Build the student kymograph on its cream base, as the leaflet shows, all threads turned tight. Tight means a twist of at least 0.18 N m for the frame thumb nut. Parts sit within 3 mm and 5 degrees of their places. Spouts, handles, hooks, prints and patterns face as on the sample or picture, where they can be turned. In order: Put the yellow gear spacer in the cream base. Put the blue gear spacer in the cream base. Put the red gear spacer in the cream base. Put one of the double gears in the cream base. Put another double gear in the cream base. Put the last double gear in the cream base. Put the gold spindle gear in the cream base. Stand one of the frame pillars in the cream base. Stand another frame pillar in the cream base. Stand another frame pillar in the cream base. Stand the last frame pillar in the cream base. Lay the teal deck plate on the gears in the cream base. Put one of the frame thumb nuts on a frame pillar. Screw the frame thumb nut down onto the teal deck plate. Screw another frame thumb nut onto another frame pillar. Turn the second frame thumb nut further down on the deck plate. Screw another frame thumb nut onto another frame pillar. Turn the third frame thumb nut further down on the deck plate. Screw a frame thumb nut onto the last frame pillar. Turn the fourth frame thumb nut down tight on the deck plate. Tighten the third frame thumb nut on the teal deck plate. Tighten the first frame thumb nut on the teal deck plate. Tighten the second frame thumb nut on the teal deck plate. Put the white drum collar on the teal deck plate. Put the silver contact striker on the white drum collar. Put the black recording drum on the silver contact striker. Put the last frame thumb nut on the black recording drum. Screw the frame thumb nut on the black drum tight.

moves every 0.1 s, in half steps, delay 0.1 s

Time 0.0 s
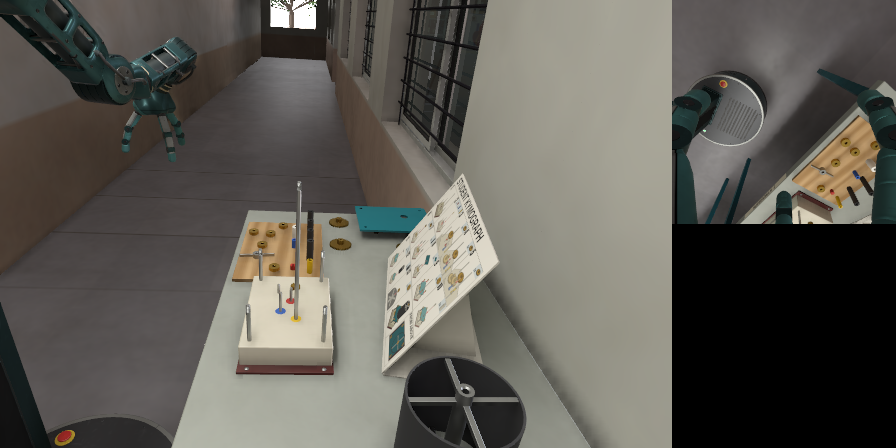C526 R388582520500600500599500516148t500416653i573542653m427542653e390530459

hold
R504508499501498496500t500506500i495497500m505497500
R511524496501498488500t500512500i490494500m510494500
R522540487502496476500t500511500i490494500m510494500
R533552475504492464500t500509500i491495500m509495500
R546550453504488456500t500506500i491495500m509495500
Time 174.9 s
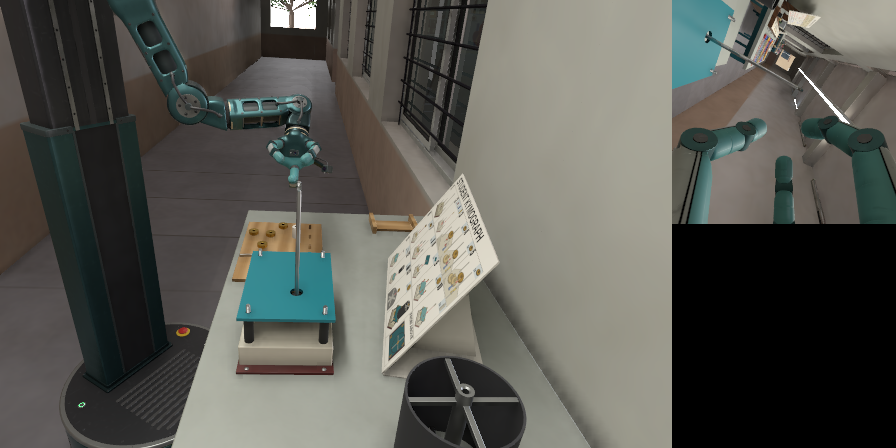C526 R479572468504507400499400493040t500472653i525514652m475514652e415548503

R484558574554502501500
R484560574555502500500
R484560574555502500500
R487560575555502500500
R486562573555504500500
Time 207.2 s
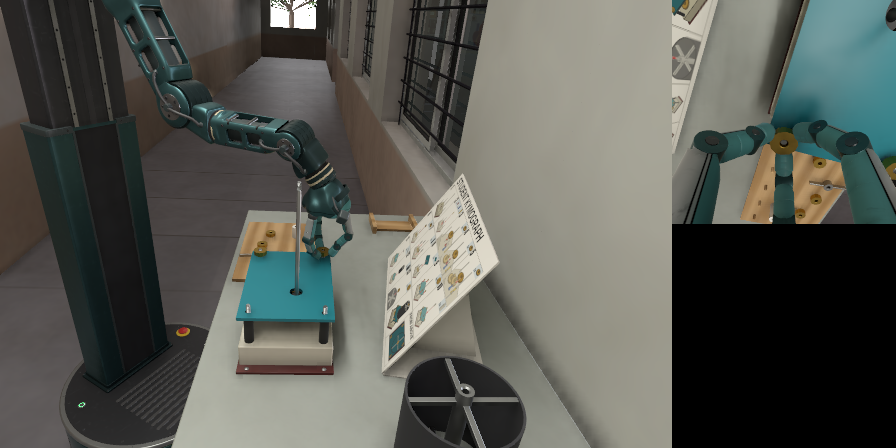C526 R498610447499600501402499519021t500481652i516509652m483510653e422544476

Ri489495495m511493494
Rt500506497i490496496m510494495
R500502500500498500500t500503499i496498498m504497498
R500502500500494500500t500499500i501500500m499500500
R501502502500482500500t500499500
R501502502501468502500t500498500i501501500m499501500
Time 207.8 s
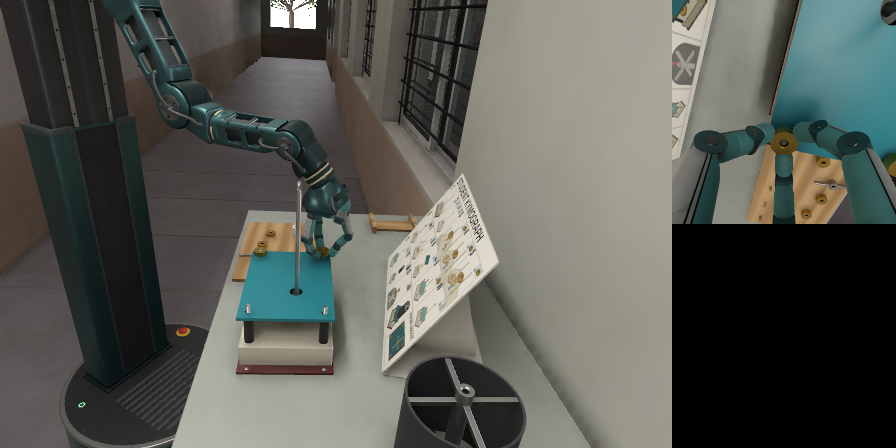C526 R499610447500600501402500518024t500480652i517510653m482510653e422544476

R500502500501442502500t500498500i502501500m498501500
R499500498500416500500t500496500i504502500m496502500
R501498497500400500500t500493500i507504500m494504500
R502498499500396500500i505503500
R505498515502426499500t500497500
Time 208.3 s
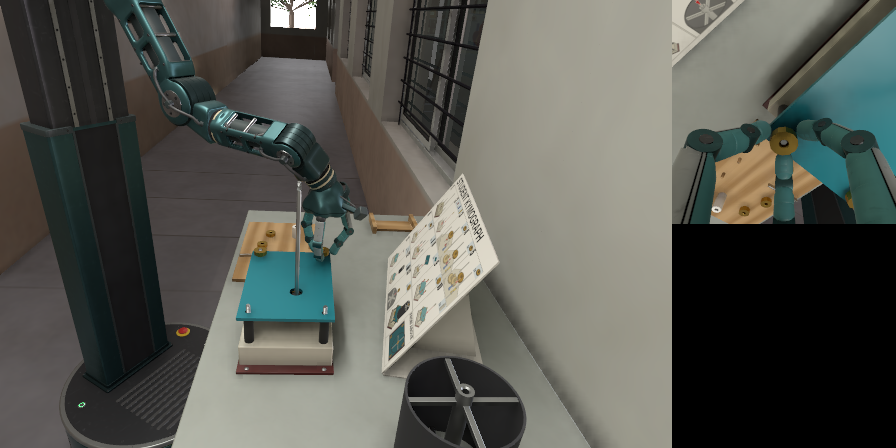C526 R498610448498600500408498460033t500475652i521512653m479512653e426540471

R509500538502468499500t500499500
R491502533
R465500510i498499499
R454502482i494496498
R464504462i490494497
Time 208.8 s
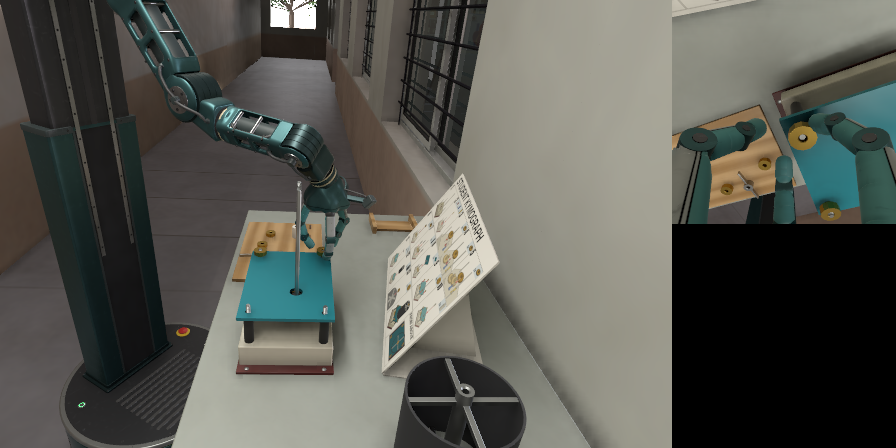C526 R497610452499600500427499432046t500472652i532518655m475514653e427539470

R495502452
R523500451i498499500
R546500465i501501500
R556500483t500509498
R544500513t500508498i501501500
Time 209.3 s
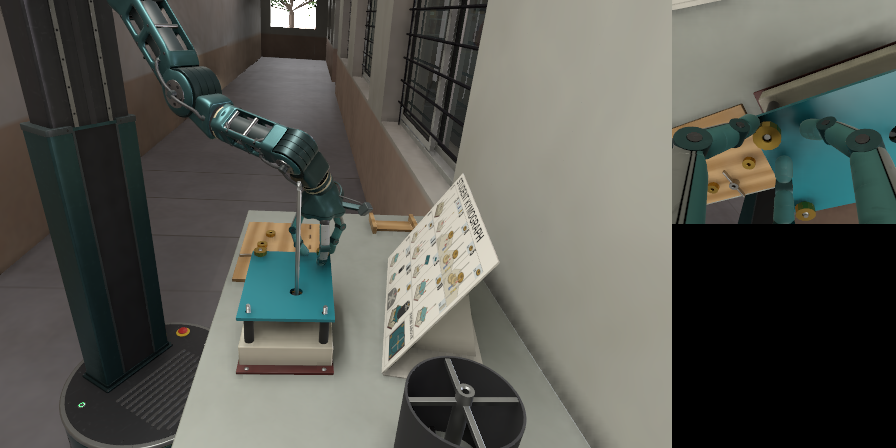C526 R497610443499600500427499432042t500467654i523513652m475514653e432534464

R526498541t500502500
R504498556t500499500m505497498
R484500554m509495497
R464502532m507496498
R451502503500500500500m502499500
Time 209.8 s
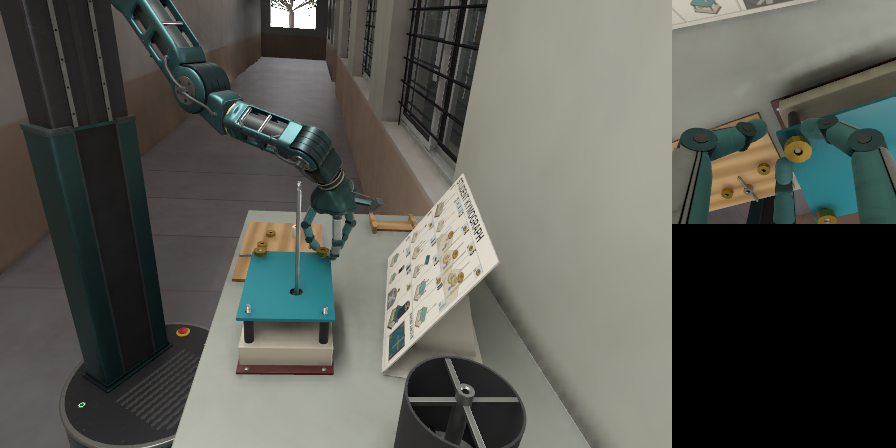C526 R501610452498600500427499432040t500472652i524514652m475515652e433535468

R447506476m500500501
R457504461i491495498m499501501
R491500453i493496498
R523500456i498499500
R550500465
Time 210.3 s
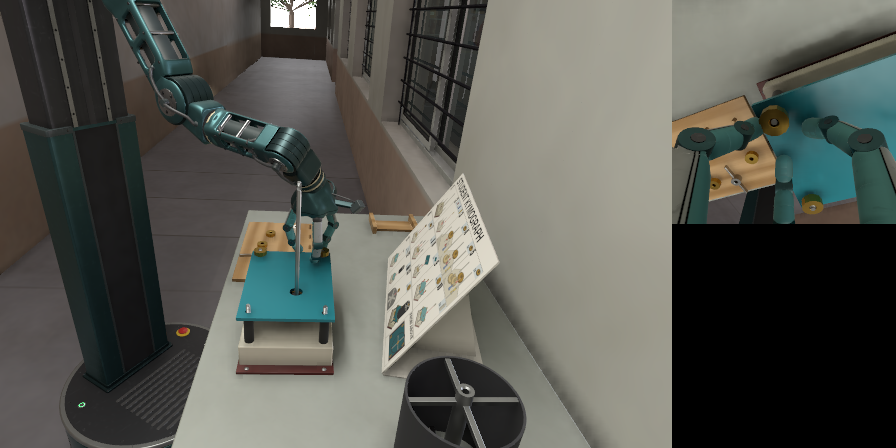C526 R492611447498600501427500432042t500468653i524514652m476514653e426539468

R558502482t500509499
R543502511t500508499i501500500
R525498539t500502500
R504498556t500499500
R485498558m509495497
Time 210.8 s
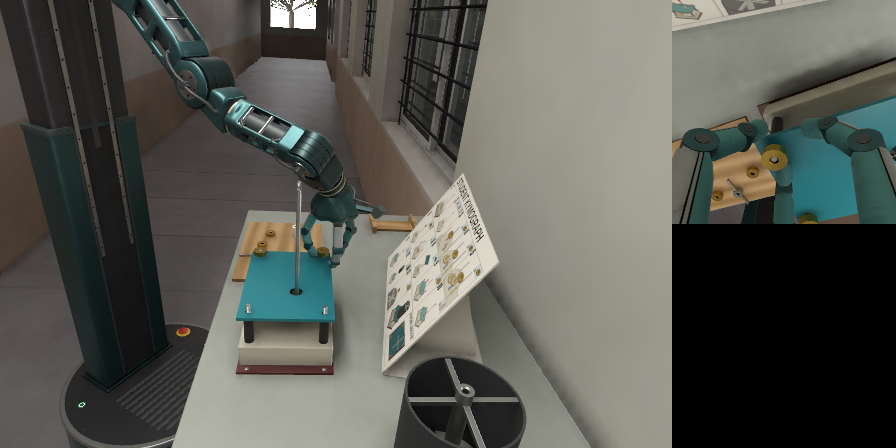C526 R503611447498600501427499432044t500473652i524514652m469518654e436532466

R465502534m508496497
R451502503m502499499
R446506475i495497499
R458504458i490494498m498501501
R491498453
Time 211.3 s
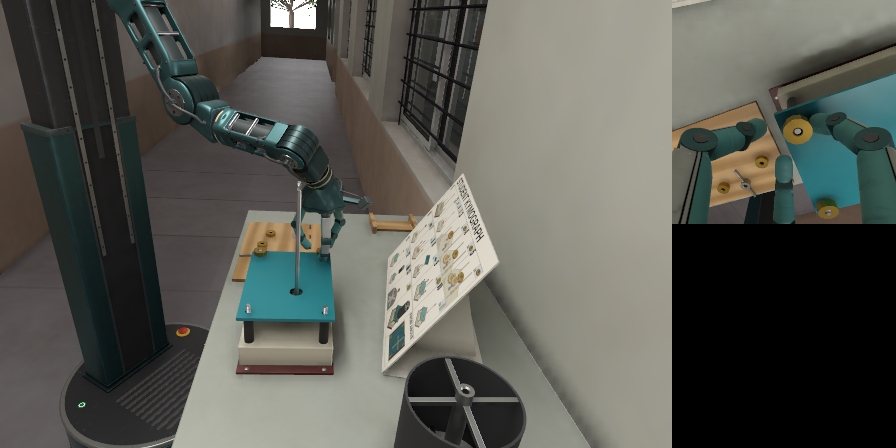C526 R494611449499600500427499432041t500472653i527516653m477513652e425540469

R524500458i498499500
R550500465
R557502480t500509498i501501500
R543502511t500508498
R526498541t500502499
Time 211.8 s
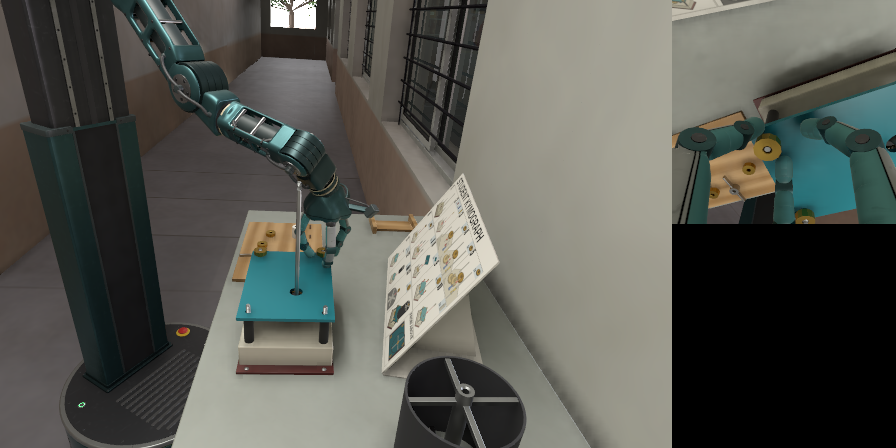C526 R500611443498600500427499432040t500471653i524514653m476514652e435531463

R503498558t500499500m504497499
R485498558m509495498
R465500534m507496498
R451502503m502499499
R446506475
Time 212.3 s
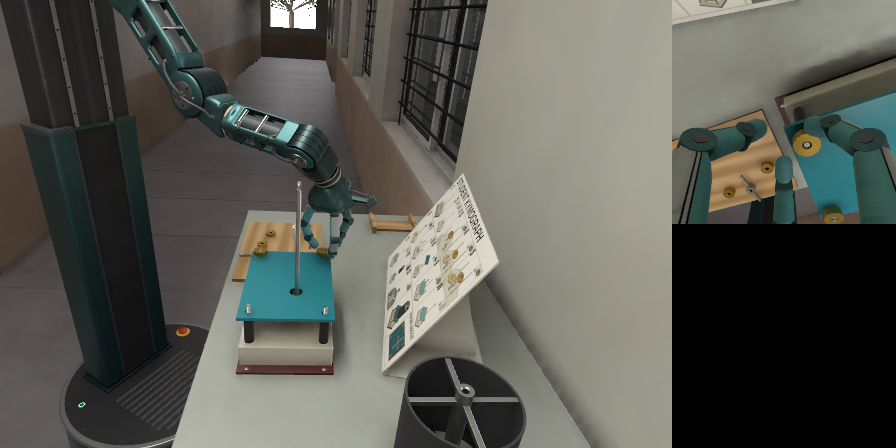C526 R499610453500600499427499432044t500472652i532518654m476514652e427539470

R456504459i490494497m499501500
R491500453i492496498
R524500458i498499500
R550500465
R559502479t500508498i502501500
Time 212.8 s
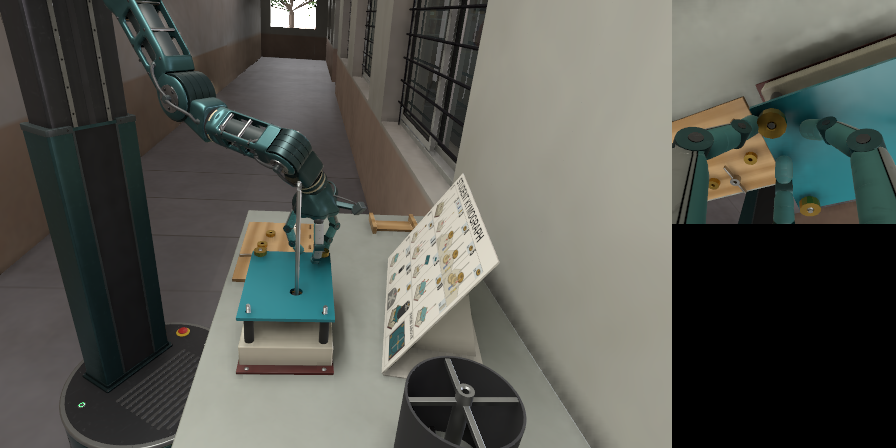C526 R496611445499600500427499431043t500465654i523513652m476514652e432534464

R544502510t500508498i501501500
R524498537t500502500
R497496541t500499501
R475498521m509495499
R473500504t500499500m508496499
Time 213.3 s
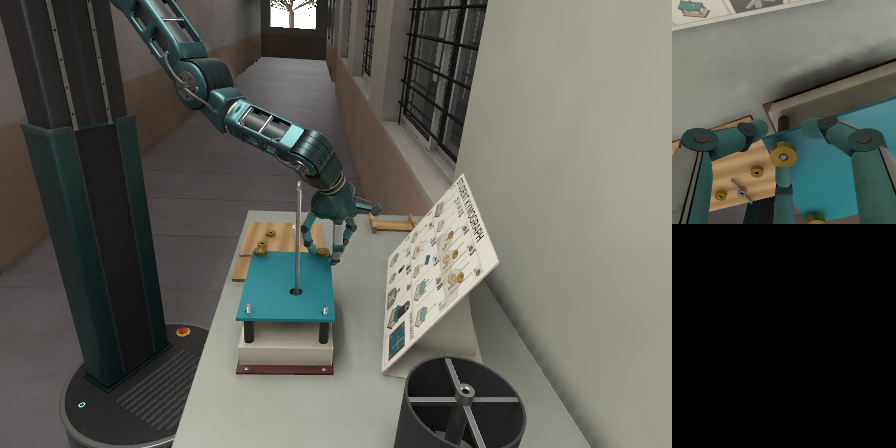C526 R502611447498600500427499432043t500473652i524514652m471517653e436532465

R485502496m502499500
R495500494
hold
hold
hold
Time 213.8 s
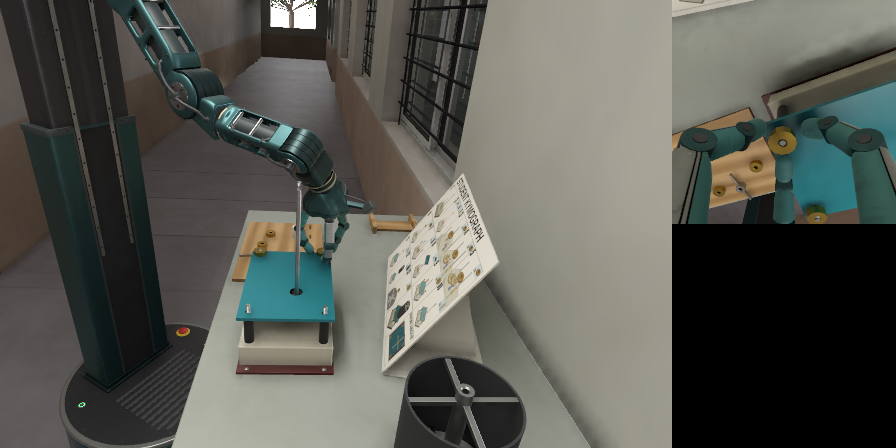C526 R498611447499600500427499432039t500472652i524514652m476514652e431536467

hold
R501500502
hold
hold
R507500523
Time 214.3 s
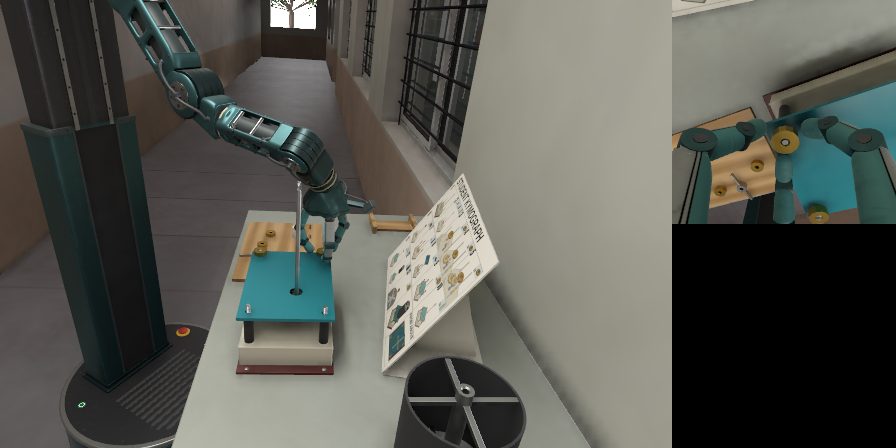C526 R498611448498600500427499432039t500472652i524514652m476514652e430536467

R509502542
R487502528
R460502504
R456504477i492495498
R470502459i489494498
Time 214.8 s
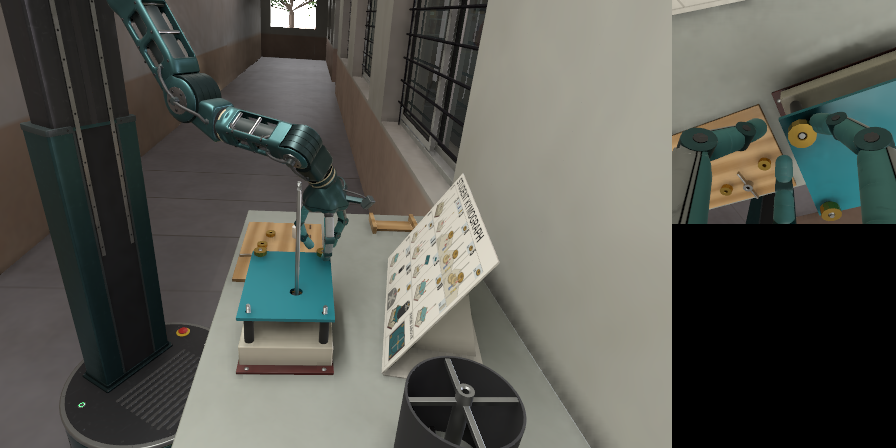C526 R495611451499600500427499432044t500472652i531518654m476514652e425540470

R501500451
R531500457i499499500
R553500471i501501500
R554502492t500508498
R540500523
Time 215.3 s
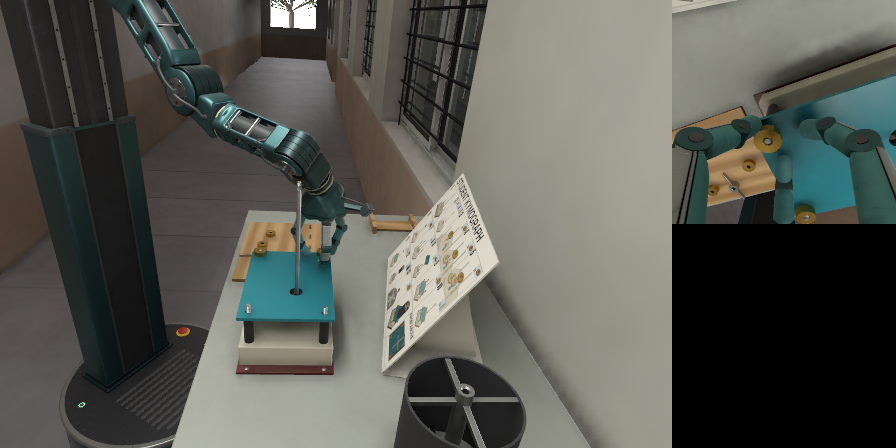C526 R498611443498600500427499432040t500469653i523513652m476514652e433533464

R521496545t500501500
R498498556
R478500548t500499500m509495497
R458502524
R447502496m501499500
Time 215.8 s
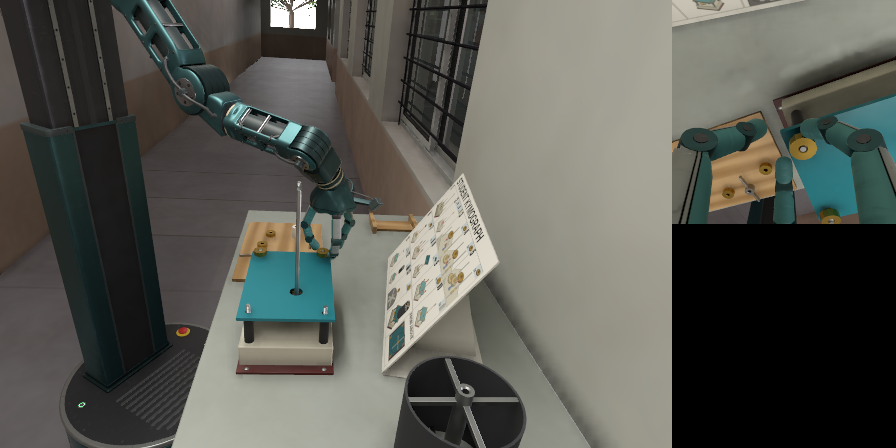C526 R501610453499600499427499432042t500472652i528516653m476514652e429538470

R446506470
R464504457i490494498m499501501
R500500453
R532500460i499499500
R554500470t500505499
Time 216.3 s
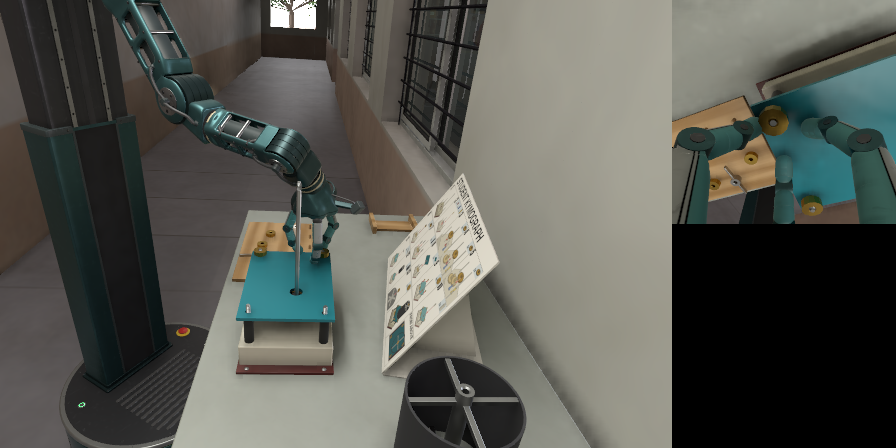C526 R494611446498600501427500431043t500466653i523513652m476514653e429536465

R555500490t500508498
R539500522
R521498545t500501500
R500498560t500499500m507496498
R480500551t500499501m509495498
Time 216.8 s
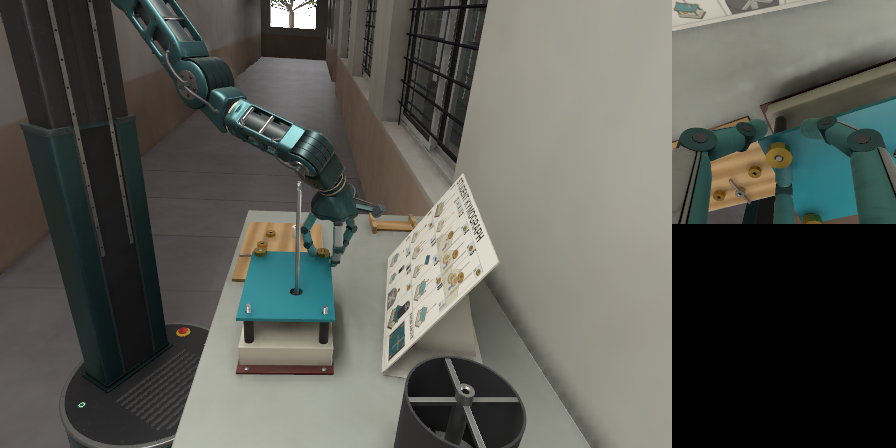C526 R503611447498600501427499432044t500473652i524514652m468518654e437530465

R459502526
R446502494m501499500
R445506468
R464502457i490494497m499501500
R500500453i494496498
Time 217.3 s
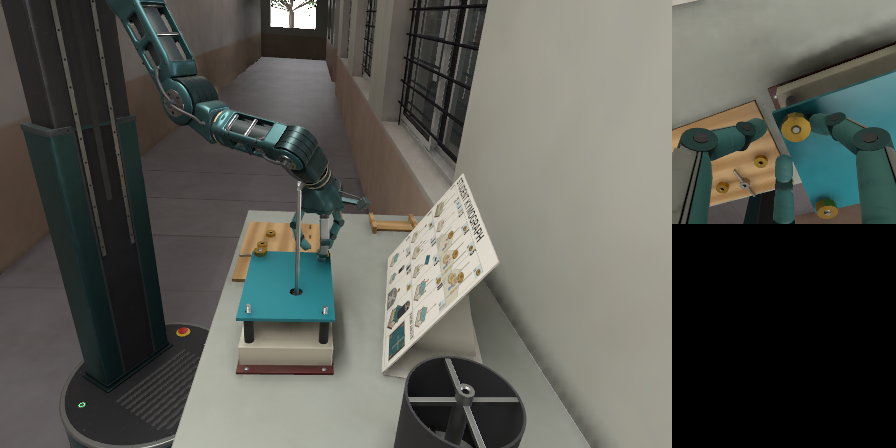C526 R493611449499600500427499432041t500472653i527515653m476514652e425540469

R532500460i498499499
R554500470i501500500
R555502490t500508498
R539500522
R519496546t500501500
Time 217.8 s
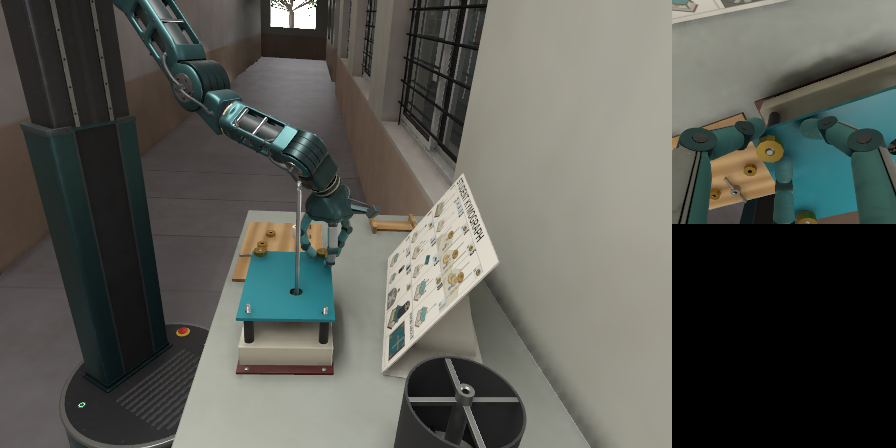C526 R501611443498600500427499432041t500471653i524514652m474515653e436530463

R499498558t500499500m507496499
R479500550m509495498
R458502524
R446502494m501499500
R446506470i493496499
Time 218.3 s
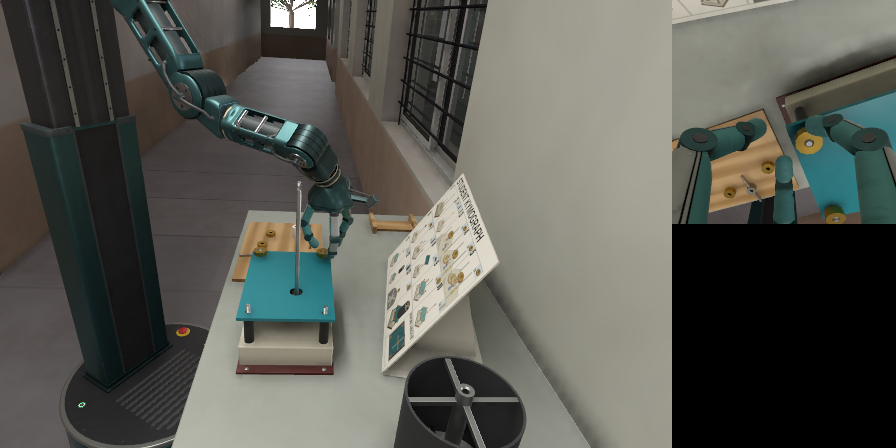C526 R499610453500600499427499432045t500472653i533519654m477513652e427540471

R467502458i489494498m499501500
R502500453
R532500460i499499500
R553500471t500505499
R555502490t500508498
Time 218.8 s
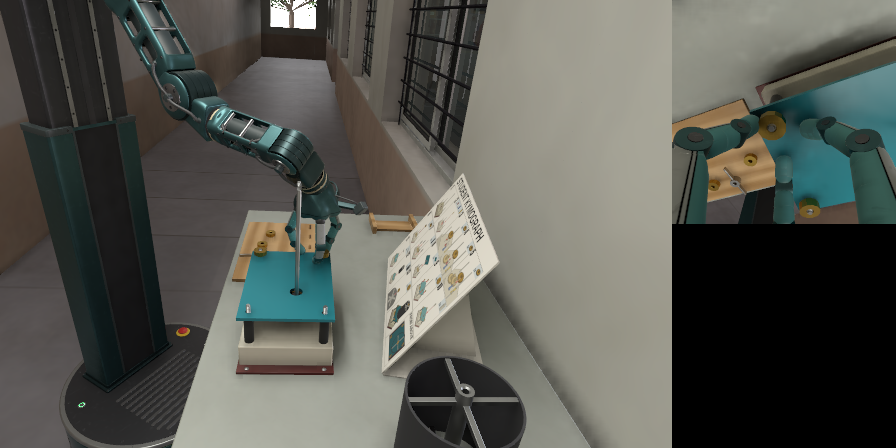C526 R497611444499600500427499432042t500466654i523513652m476514652e433533464

R539500522
R519498546t500501500
R499498558t500499500m507496498
R479498550m509495498
R458502524
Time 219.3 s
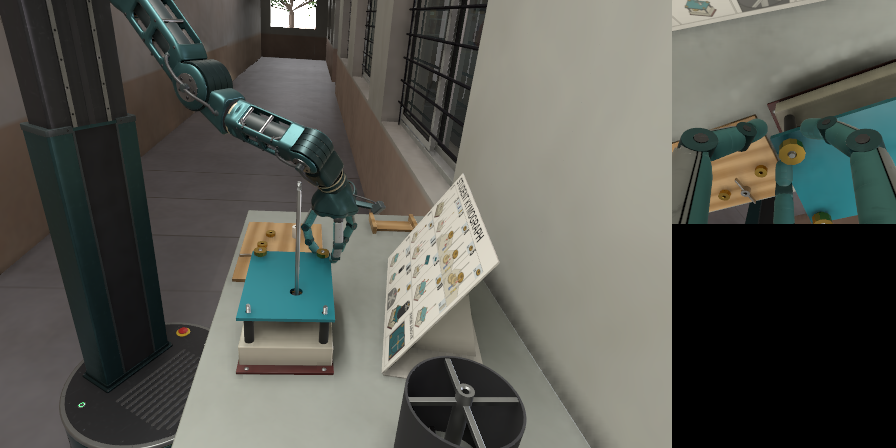C526 R502611452498600500427499432040t500472652i524514653m474515652e432536469

R446502494m501499500
R446506470
R465504459i490494497m499501501
R501500455
R529500464i498499499
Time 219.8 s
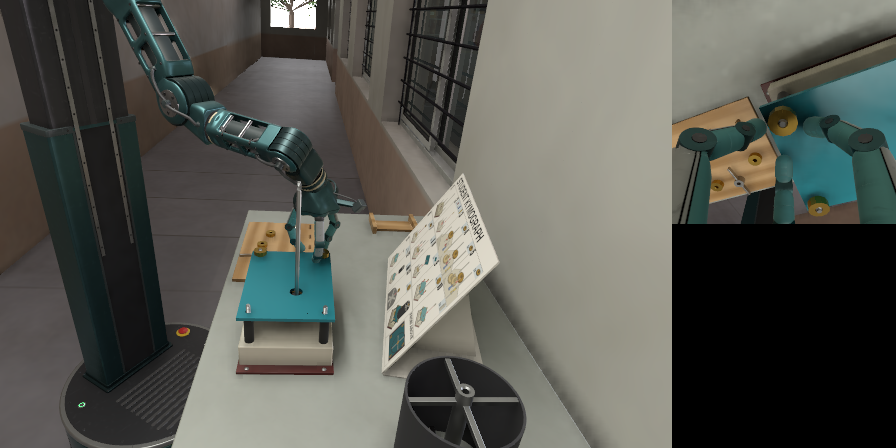C526 R492611447499600501427500432041t500469653i524514652m476514652e427539467

R538500487i501500500
R526504517t500508499
R510504522t500506499
R499500512t500501500
hold
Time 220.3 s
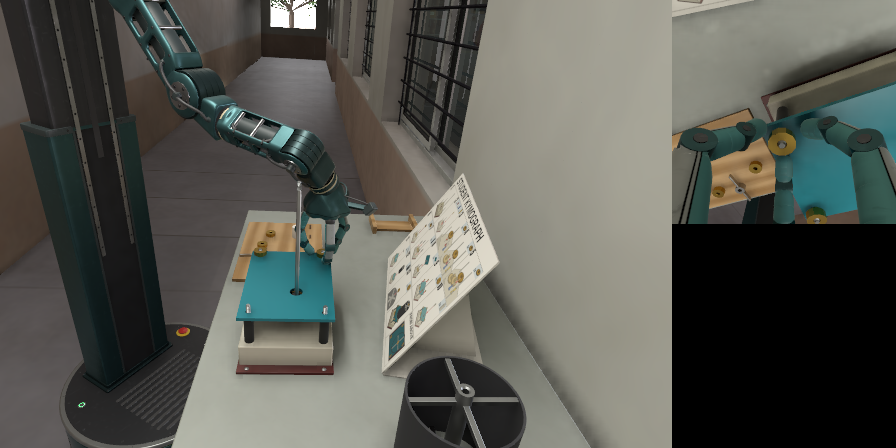C526 R498611447498600500427499432038t500473652i524514652m476514653e431536467

R502500504
R504498500
R504490498
R497482499
R486472509500496500500
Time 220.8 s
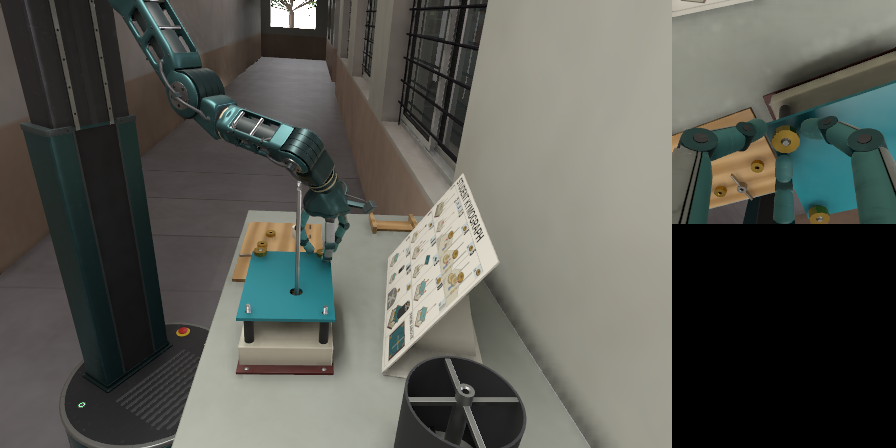C526 R499610448498600500427499432039t500472652i524514652m476514653e430536467

R474466519500492500500
R453474536500484500500
R434486551500478500500
R420498564500476500500
R415504569500478500500
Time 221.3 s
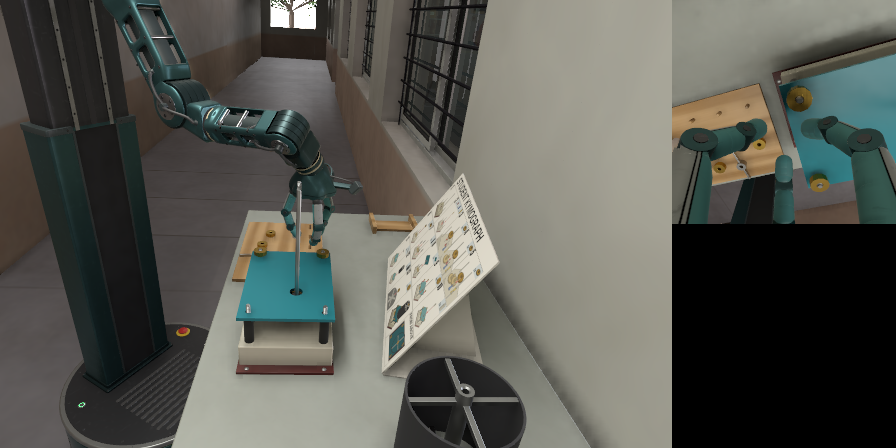C526 R487604457499600500436499423039t500472652i524514652m476514653e415546476

R420510573501484502500
R427516579503486501500
R431520583503486501500
R432522585500484500500
R434524586500482500500
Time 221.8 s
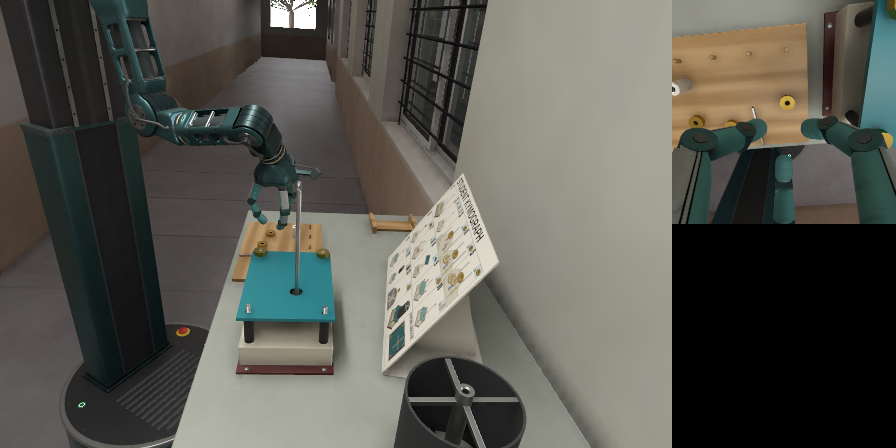C526 R468607476499600500448500415039t500472652i524514652m476514653e399552487

R434524586500480500500
R434524586502478499500
R435524583502476499500
R439524582502474499500
R446522574503472501500
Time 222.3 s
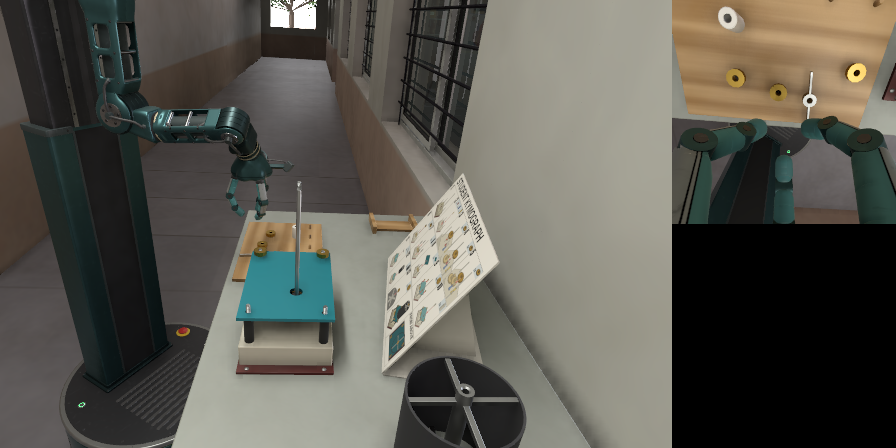C526 R448614501500600499468499405039t500472652i524514652m476514653e376553493

R459518555503474501500
R475512536502482499500
R489506519500490500500
hold
hold
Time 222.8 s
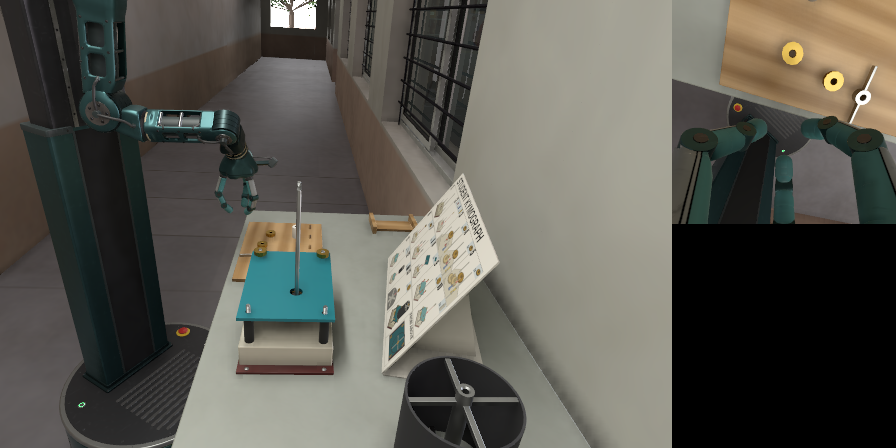C526 R441617512500600500484500401039t500472652i524514652m476514653e372552492

hold
hold
hold
R500500496
hold
hold
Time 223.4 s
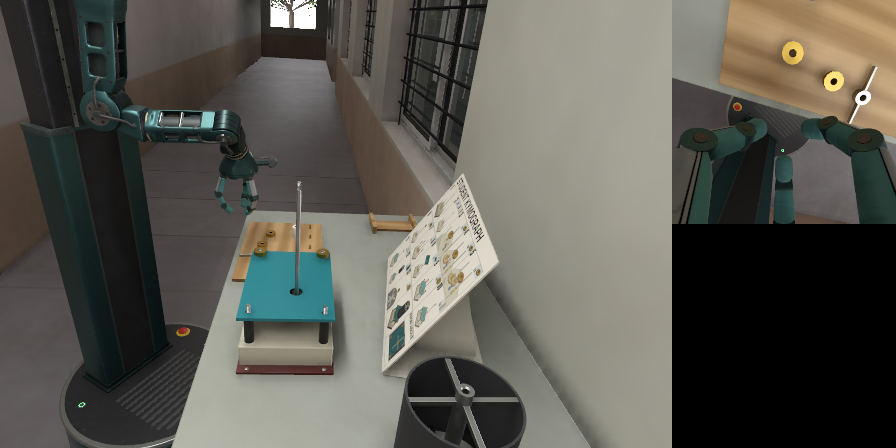C526 R441617512500600500484500401039t500472652i524514652m476514653e372552492

hold
B500500498
B500500492
B500500482
B500500471
B500500462
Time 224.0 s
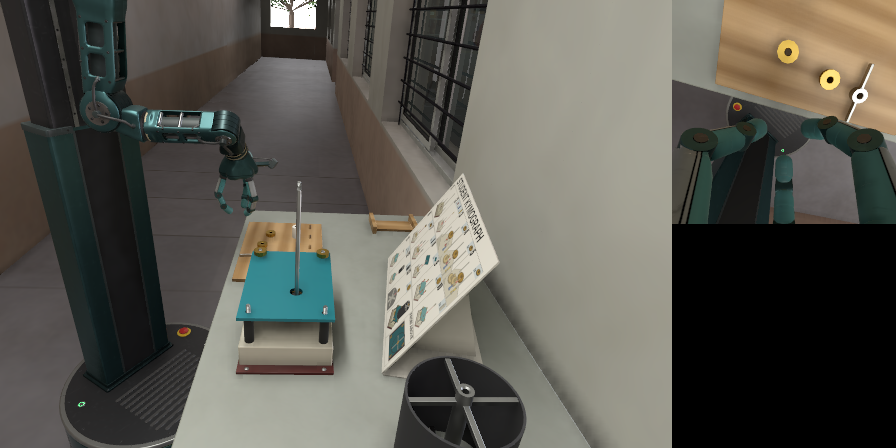C526 R441617509500600500481500402039t500472652i524514652m476514653e372552492

B500500454
B500500447
R499500498 B500500440
B500500434
R500500500500502500500 B500500429
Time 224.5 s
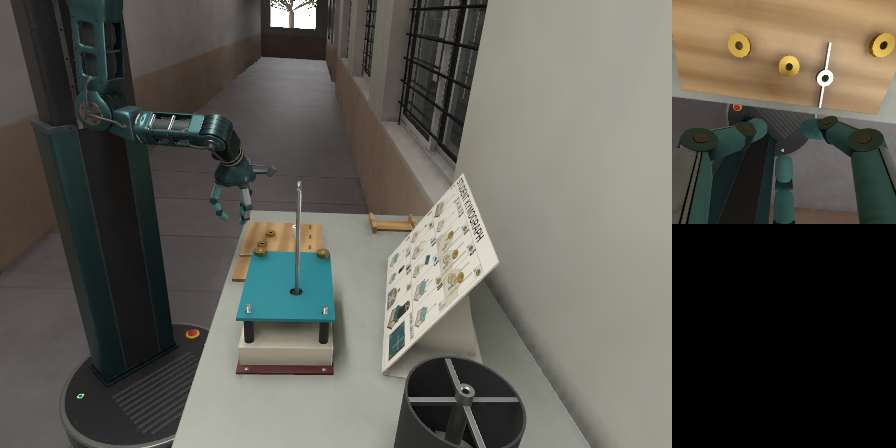C526 R441617496500600500465500406039t500472652i524514652m476514653e370552491

R500500500 B500500425
B500500421
B500500419
B500500418
B500500418
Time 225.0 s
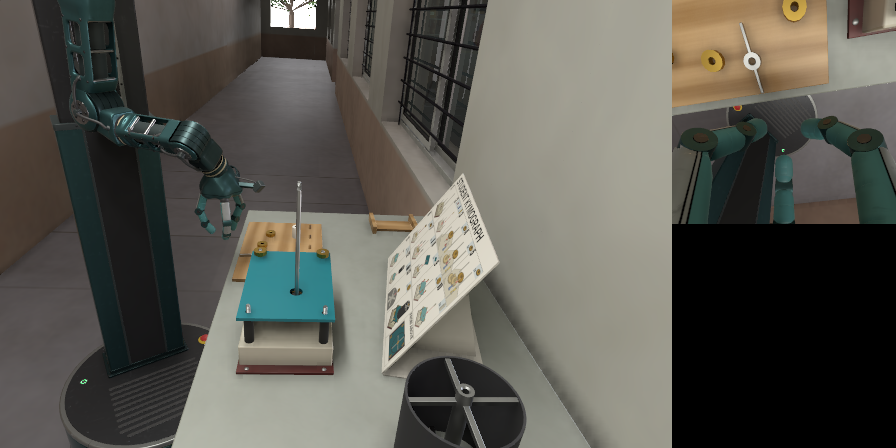C526 R436617474500600500437500423039t500472652i524514652m476514653e366552491

B500500420
B500500422
B500500426
B500500430
B500500436
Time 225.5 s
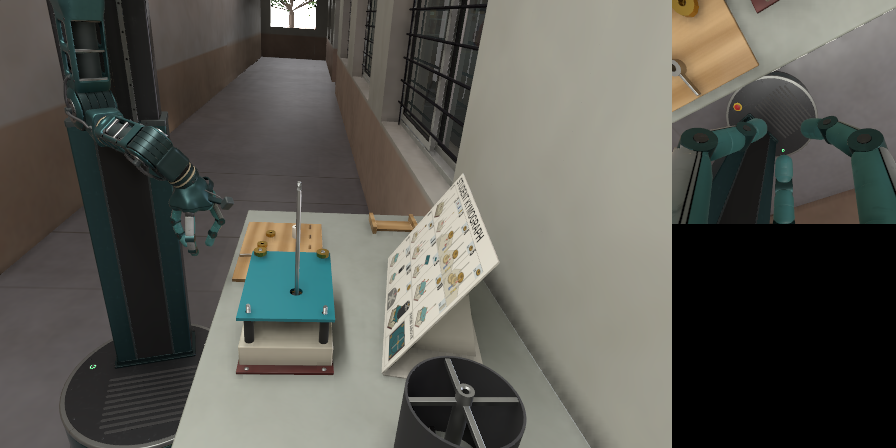C526 R426617457500600500418500442039t500472652i524514652m476514653e364552492

B500500443
B500500451
B500500458
B500500467
B500500476
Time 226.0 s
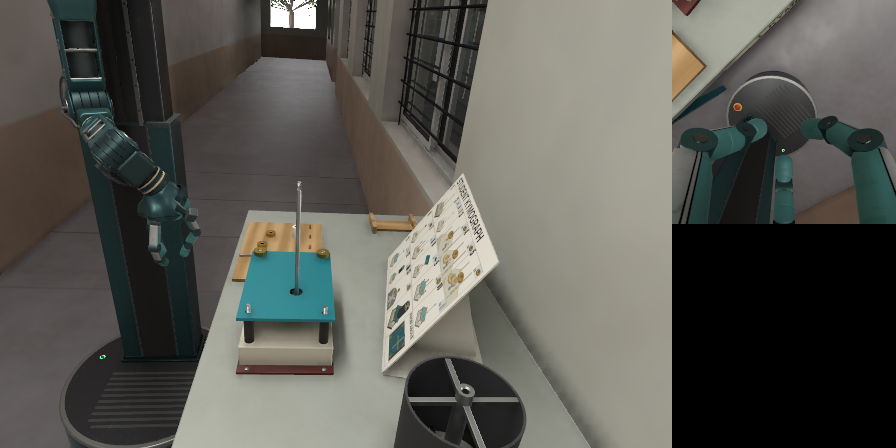C526 R415617446500600500408500460039t500472652i524514652m476514653e362552493

B500500486
R502500500500498500500 B501500494
B507500499
B518500501
B530500501
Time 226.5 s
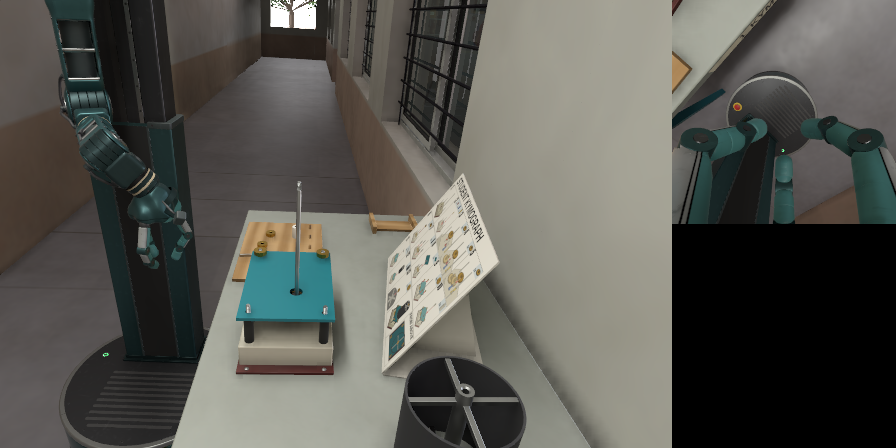C526 R413617443500600499407500464039t500472652i524514652m476514653e361552490

B541500500
B551500500
B558500500
R500500498 B563500500
B565500499
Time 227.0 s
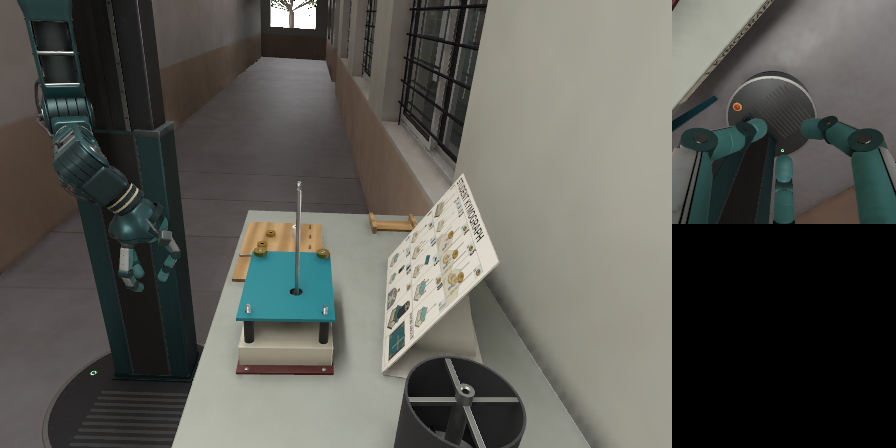C526 R413617416500600500407500464039t500472652i524514652m476514653e362552462

B565500499
B563500500
B559500500
B552500500
B543500499
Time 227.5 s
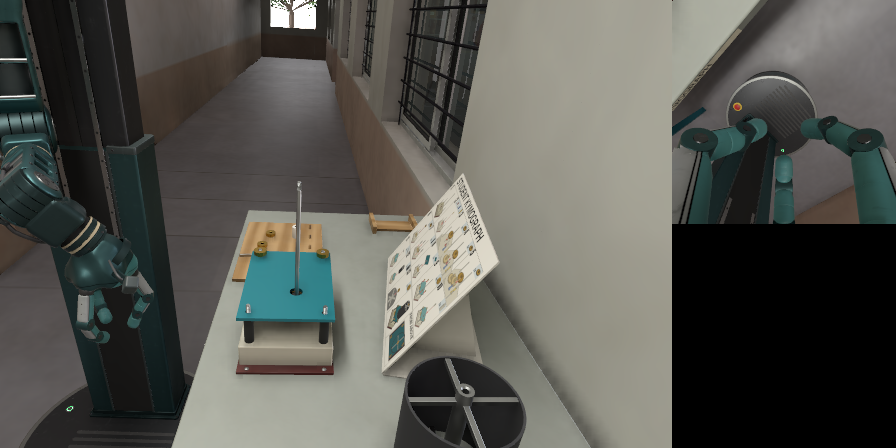C526 R413617382500600500407500464039t500472652i524514652m476514653e362552429

B532500500
B521500500
B509500500
B502500503
B499500510
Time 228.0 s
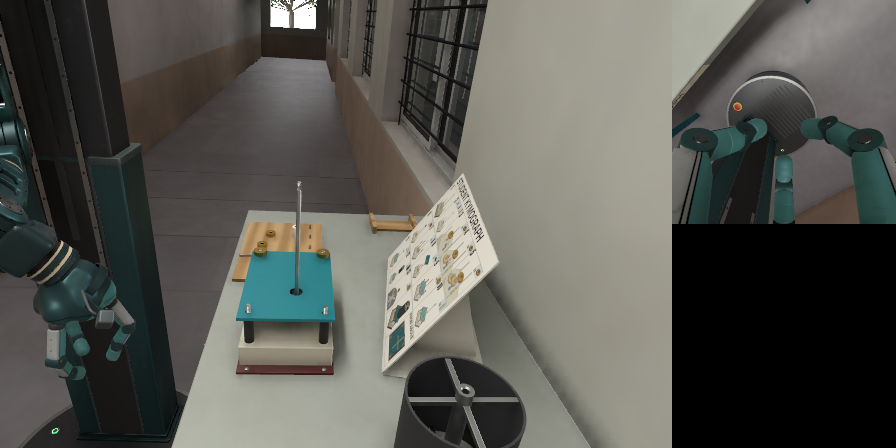C526 R414617369500600500407500464039t500472652i524514652m476514653e362552419

B499500520
B500500529
B500500536
B500500543
B500500550
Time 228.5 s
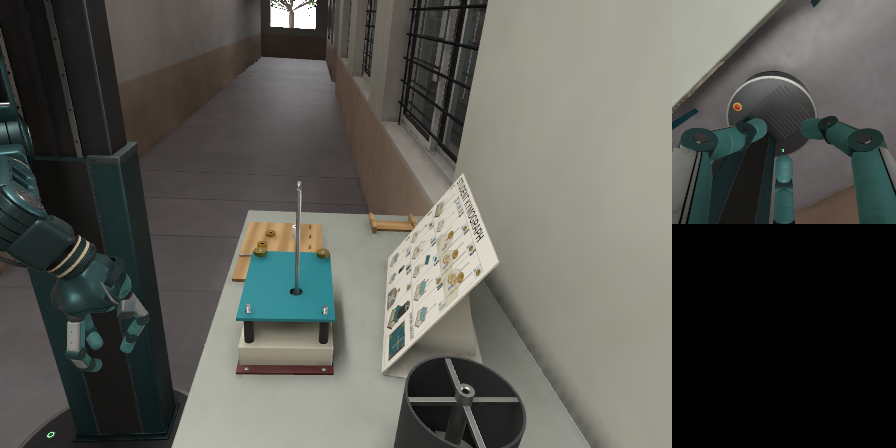C526 R418617374500600500410500457039t500472652i524514652m476514653e363552419

R501500504 B501500557
B500500563
R500500500 B500500568
B500500572
B500500576
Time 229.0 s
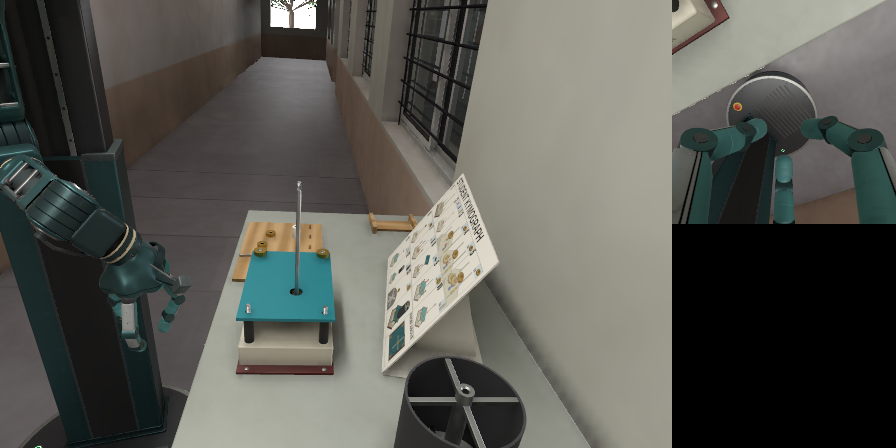C526 R430617388500600500423500436039t500472652i524514652m476514653e366552418

B500500579
B500500582
B500500583
B500500584
B500500583
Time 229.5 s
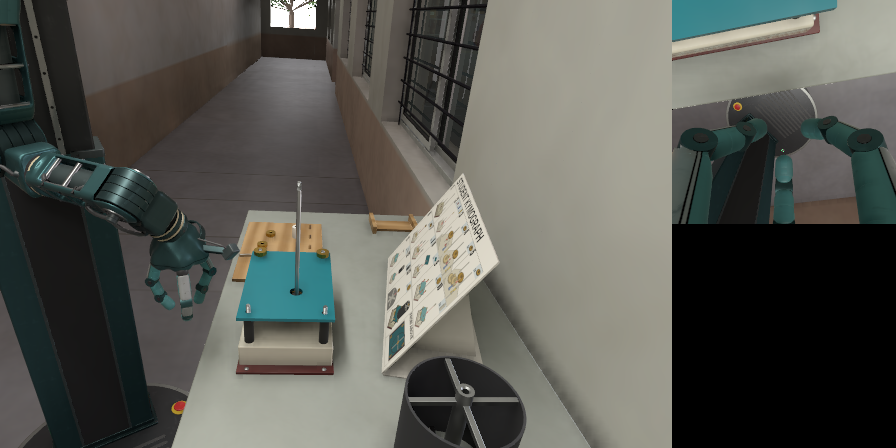C526 R439617408500600500446500416039t500472652i524514652m476514653e369552417

B500500582
B500500580
B500500577
B500500574
B500500569
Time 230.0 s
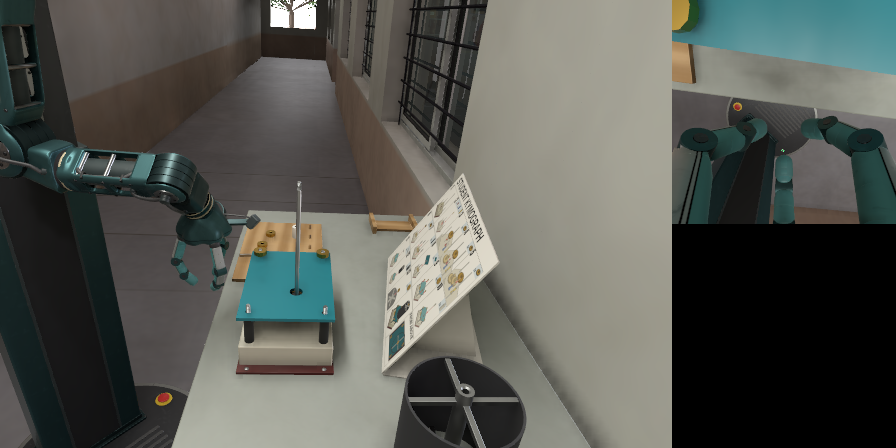C526 R442617430500600500473500404039t500472652i524514652m476514653e372552418

B500500564
B500500557
B500500551
B500500544
B500500537
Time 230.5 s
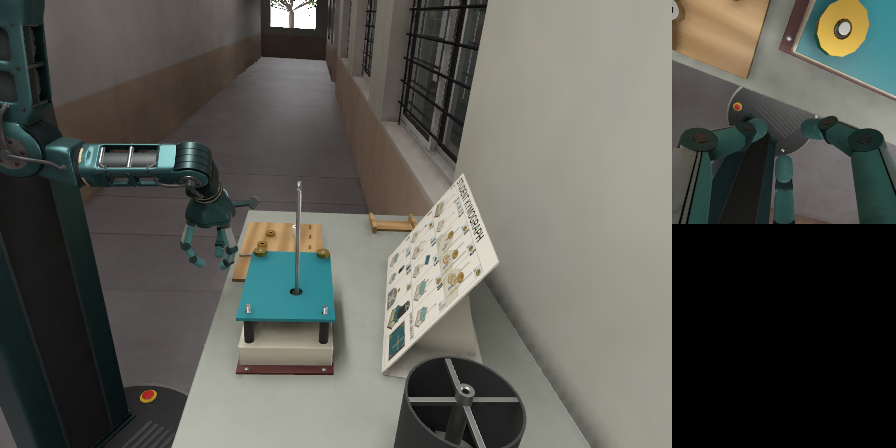C526 R441617445500600500493500400039t500472652i524514652m476514653e374552419

B500500529
B500500521
B500500513
R501500498
hold
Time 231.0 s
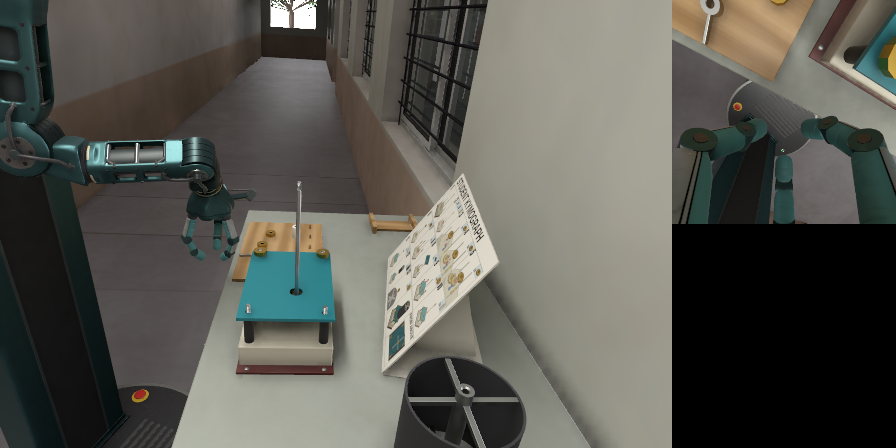C526 R439617452500600500504500400039t500472652i524514652m476514653e375552419

R500500500
hold
hold
R507500513
R517502527
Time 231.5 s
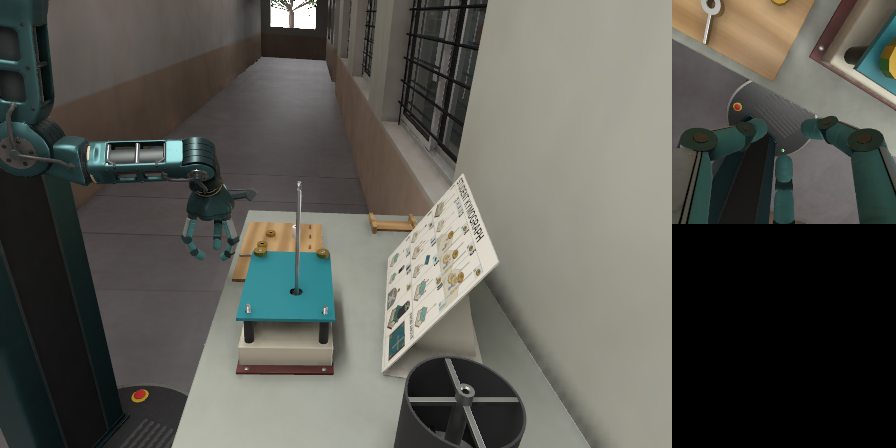C526 R439617452500600500503500400039t500472652i524514652m476514653e375552419

R536508543
R555516552500498500500
R572522554
R581526552
R584522545502498500500
